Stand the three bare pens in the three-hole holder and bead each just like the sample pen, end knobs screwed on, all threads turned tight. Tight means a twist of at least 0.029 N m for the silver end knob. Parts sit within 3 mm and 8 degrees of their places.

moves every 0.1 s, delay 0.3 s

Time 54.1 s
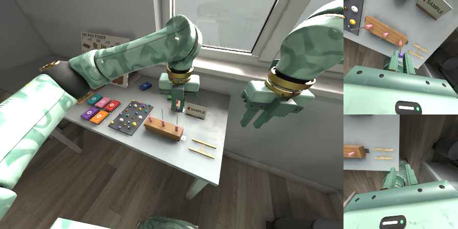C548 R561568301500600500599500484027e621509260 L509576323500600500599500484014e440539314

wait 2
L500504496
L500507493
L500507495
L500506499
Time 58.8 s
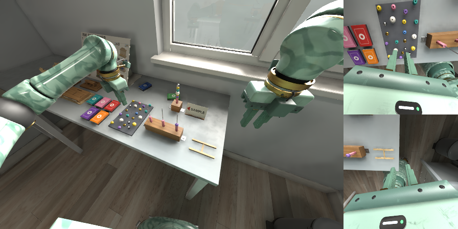C548 R561568301500600500599500484027e621509260 L447592350500600499573499432021e399555299

L492524504501502500500
L499515502
hold
L500500500500500501500
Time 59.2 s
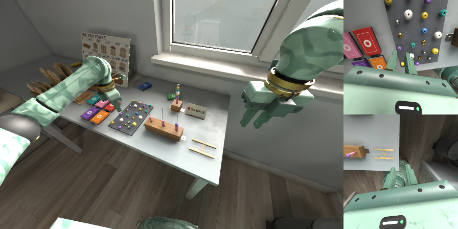C548 R561568301500600500599500484027e621509260 L435609355500600500566500425021e398566294

L500499499
hold
L500503499
L500509499
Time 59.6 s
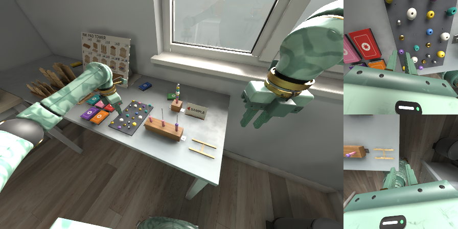C548 R561568301500600500599500484027e621509260 L435612356500600500565500424021e399567294

L501512499
L501510499e503509498
L500506500
hold
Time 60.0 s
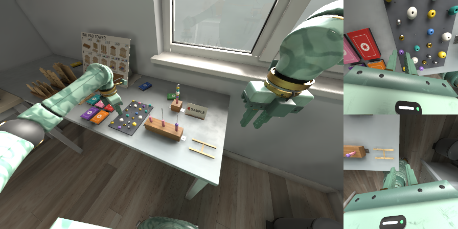C548 R561568301500600500599500484027e621509260 L435614356499600500565500424021e399568294

hold
hold
L500499499500500500489
hold
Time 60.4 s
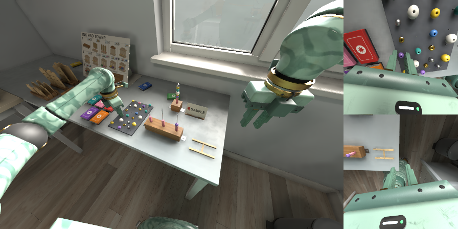C548 R561568301500600500599500484027e621509260 L435617355500600500565500424021e400571293

hold
hold
L500493500
L501482500
L509471496
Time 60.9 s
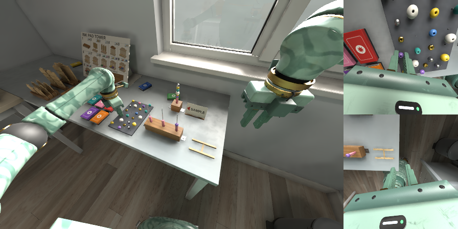C548 R561568301500600500599500484027e621509260 L435617355500600500565500424014e400571293

L520465492
L528463489
L532463487
L534464486
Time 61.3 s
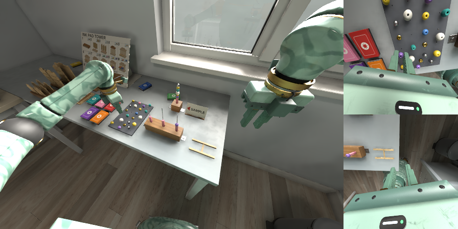C548 R561568301500600500599500484027e621509260 L438608354500600500565501424014e399567294

L535465486
L536468485
L538470484
L541474484e521481515
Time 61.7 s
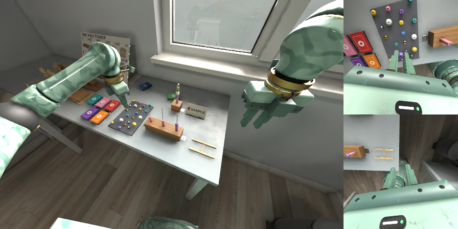C548 R561568301500600500599500484027e621509260 L451592349499600500565501424014e401557300

L543478484
L545483483
L545487482
L544492482e530492511
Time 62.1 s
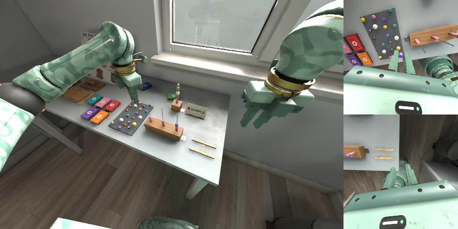C548 R561568301500600500599500484027e621509260 L470579342499600500565501424014e411545307

L542496483e530497509
L534500487
L523503491500500499500
L511504495
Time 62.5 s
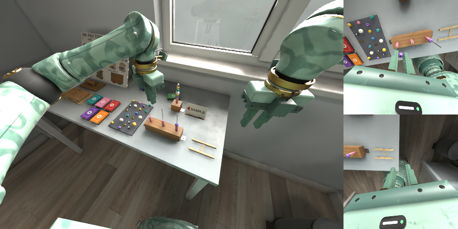C548 R561568301500600500599500484027e621509260 L487576335499600500565501424014e420541311

L504502498
hold
hold
hold
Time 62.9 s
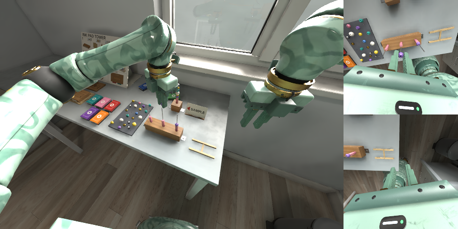C548 R561568301500600500599500484027e621509260 L496577332500600500565500424014e429541313

L496502496
L494504494
L496505496
L499505499
L501506500
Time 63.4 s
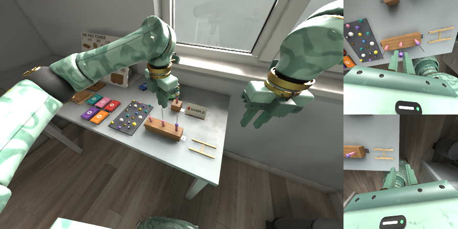C548 R561568301500600500599500484027e621509260 L495578331500600500565500424014e427542313

L501508500
L500517500
L500526499
L500530498e499528496
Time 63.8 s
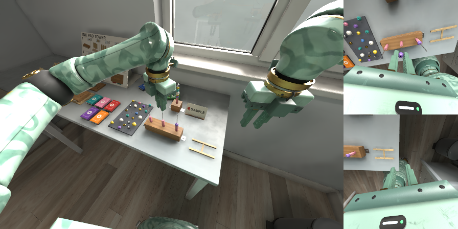C548 R561568301500600500599500484027e621509260 L494580331500600500565500424014e427543313

L499529498e500528495
L500523498
L500516498
L500508499
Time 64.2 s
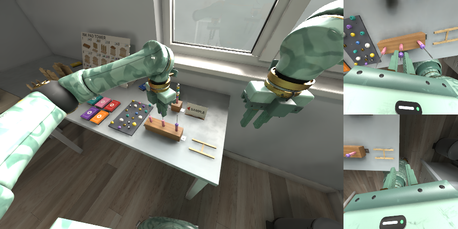C548 R561568301500600500599500484027e621509260 L494591330500600500565500424014e426554311

hold
L500500499
hold
hold
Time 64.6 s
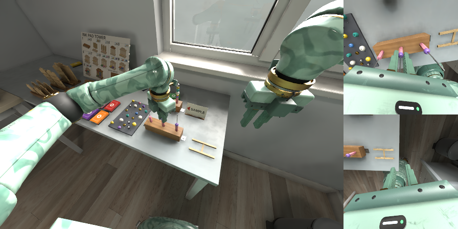C548 R561568301500600500599500484027e621509260 L494597330500600500565500424014e426558310

hold
L500500500500500500510
L500500500500500500507
hold
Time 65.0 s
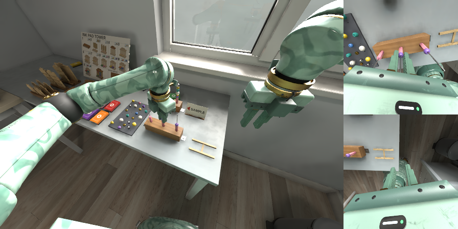C548 R561568301500600500599500484027e621509260 L494598330500600500565500424014e426558310

hold
L500492499
L499481499
L499468499
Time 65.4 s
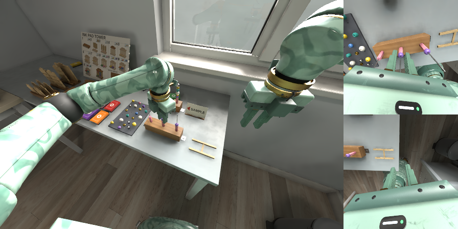C548 R561568301500600500599500484027e621509260 L494598330500600500565500424021e426558310

L500457499
L494455495500498500500e495465503
L482462488500495500500
L470478483500491500500
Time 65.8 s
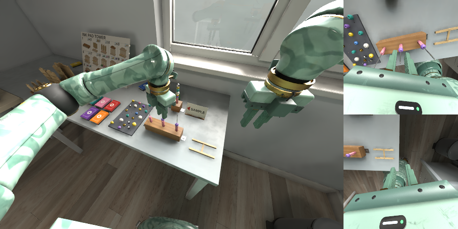C548 R561568301500600500599500484027e621509260 L494588330500600500565500424021e426552312

L460495480499487500500
L455508482499485500500
L453515488499484500500e457510478
L454521496499484500500
